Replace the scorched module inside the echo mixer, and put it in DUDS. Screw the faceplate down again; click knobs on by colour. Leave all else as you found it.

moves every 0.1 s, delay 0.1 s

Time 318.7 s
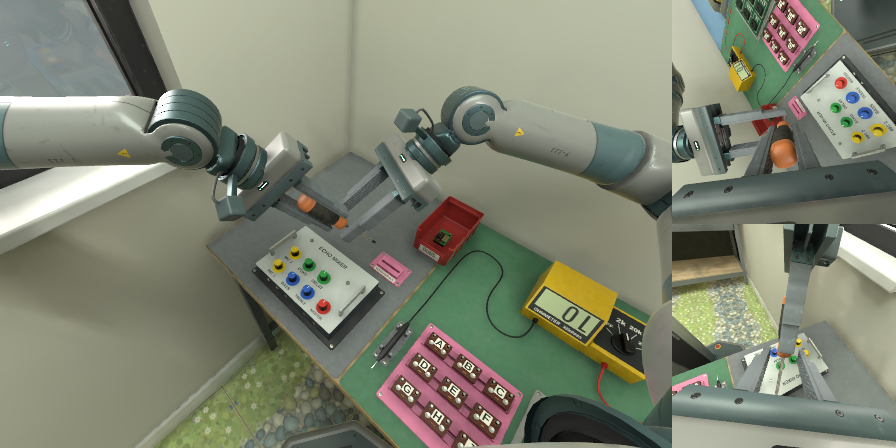C549 R502602335431571483476500597050e628571323 L501598335565575516428567482029e375542303 E488549

R499499499500500500460
R499499499500500500460
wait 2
R500499499501500500473
hold
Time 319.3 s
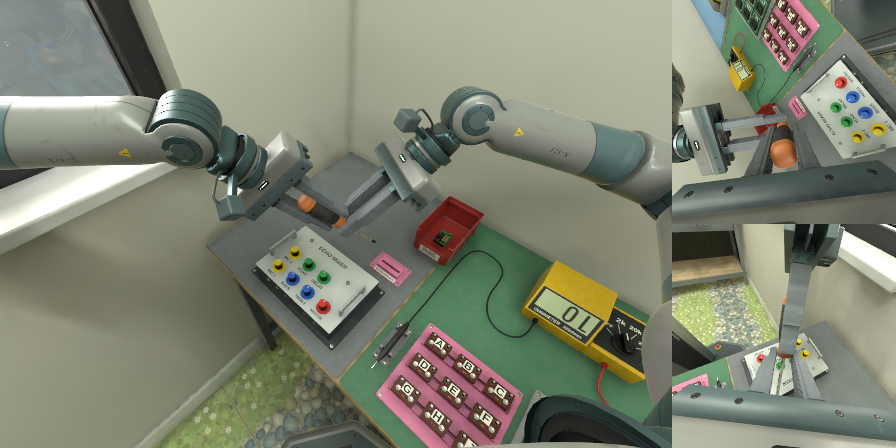C549 R502602335431571483476500597026e628571323 L501598335565575516428567482029e376542303 E488549

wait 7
R500499499
hold
hold
L499499498500500500536
hold
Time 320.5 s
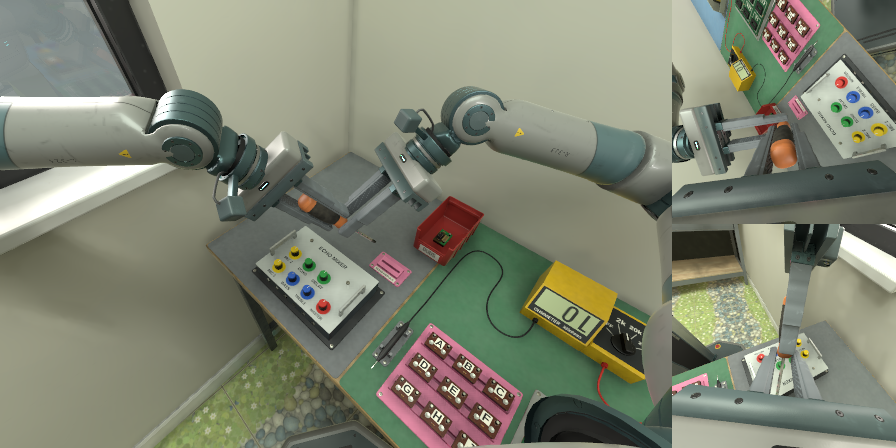C549 R502602335431571483476500597026e628571323 L501598335565574516428567482031e376542303 E488549

hold
hold
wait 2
L497496498
L492491497
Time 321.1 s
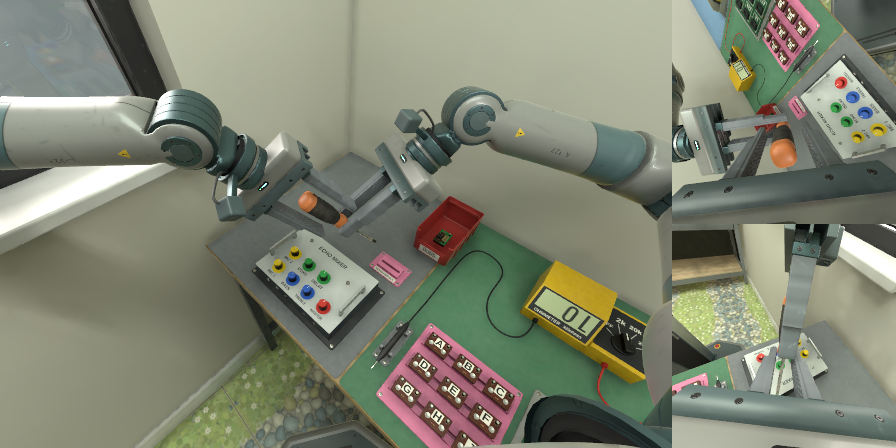C549 R502602335431571483476500597026e628571323 L501597335565575516428567482065e375542302 E488549

L483480495
L472467492
L461458489
L453454487500500501500e467478463
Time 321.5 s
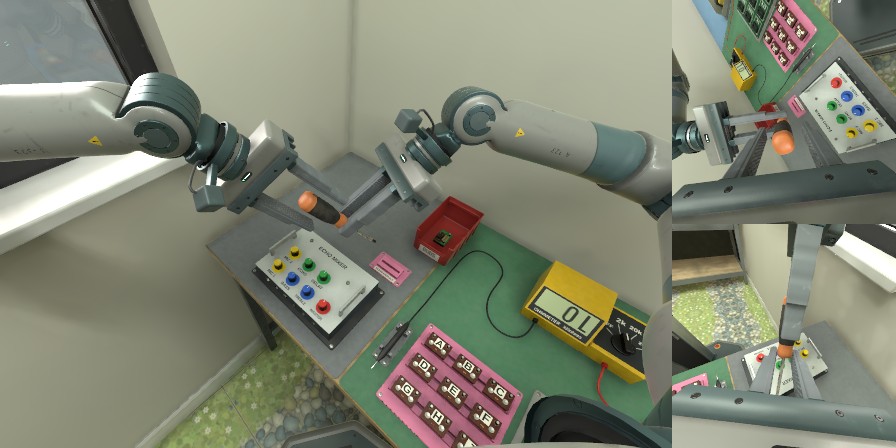C549 R502602335431571483476500597026e628571323 L493589333565574516428567482065e369538296 E488549

L446464486499500505500e469478462
L442480486497500511500
R500500503499502499500 L438497486496501516500
R500502511499504497500 L434510487495501521500
